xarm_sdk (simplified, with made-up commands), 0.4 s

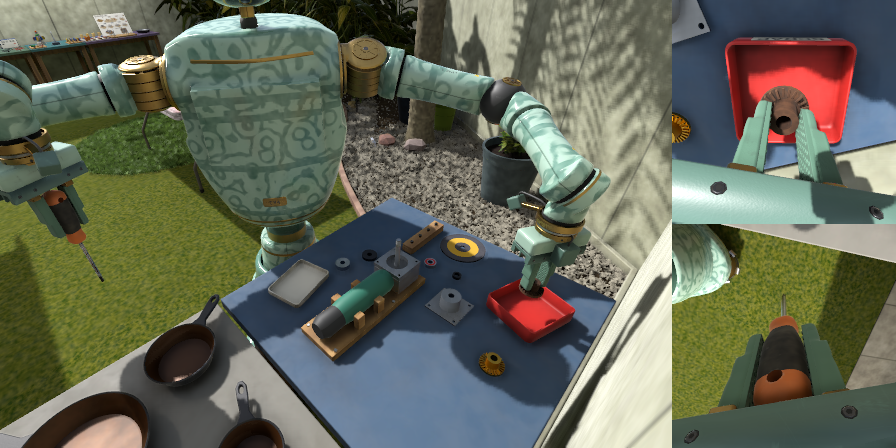R 399 -308 271, -1 -3 -100, 88 -47 1, 30. L 468 506 91, 0 -1 -100, -13 99 -1, 22. Base. Camera 909 109 585, -81 4 -58, 9 99 -5
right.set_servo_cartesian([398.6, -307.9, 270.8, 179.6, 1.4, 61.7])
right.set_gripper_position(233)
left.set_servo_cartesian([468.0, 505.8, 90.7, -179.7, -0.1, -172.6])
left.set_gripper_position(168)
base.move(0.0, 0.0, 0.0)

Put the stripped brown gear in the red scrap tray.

right.set_servo_cartesian([398.6, -308.0, 270.9, 179.6, 1.4, 61.7])
right.set_gripper_position(0)
left.set_servo_cartesian([469.7, 512.6, 73.9, -180.0, 0.1, -172.6])
left.set_gripper_position(0)
